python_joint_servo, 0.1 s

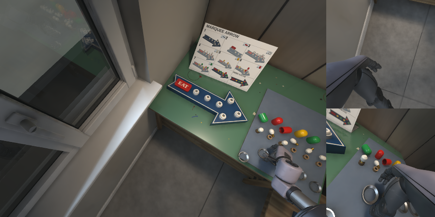R joints -50 40 88 -22 -36 113, 132 -588 858, 0 0 -100, 45 -89 0, 67, tips 15 6 124, 24 87 125, 5 87 125, -11 40 66, -27 37 59. L joints -34 0 51 6 -32 0, -168 256 660, -79 -9 -61, -61 -3 79, 96, tips 15 12 123, 26 -105 124, 5 -106 125, -16 -106 122, -40 -102 103. Torso joints 646. Base. Camera 214 -15 1733, 35 -10 -93, -27 -96 0
right.servo_j([-0.875, 0.697, 1.529, -0.378, -0.626, 1.980])
right.gripper.move(0.067)
right.move_thumb(0.015, 0.006, 0.124)
right.move_index(0.024, 0.087, 0.125)
right.move_middle(0.005, 0.087, 0.125)
right.move_ring(-0.011, 0.040, 0.066)
right.move_little(-0.027, 0.037, 0.059)
left.servo_j([-0.602, 0.001, 0.885, 0.106, -0.554, -0.006])
left.gripper.move(0.096)
left.move_thumb(0.015, 0.012, 0.123)
left.move_index(0.026, -0.105, 0.124)
left.move_middle(0.005, -0.106, 0.125)
left.move_ring(-0.016, -0.106, 0.122)
left.move_little(-0.040, -0.102, 0.103)
torso.move(0.646)
base.move(0.000, 0.000, 0.000)

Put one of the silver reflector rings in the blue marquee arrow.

right.servo_j([-0.871, 0.693, 1.524, -0.378, -0.625, 1.976])
right.move_index(0.025, 0.087, 0.125)
right.move_ring(-0.012, 0.040, 0.066)
right.move_little(-0.027, 0.038, 0.059)
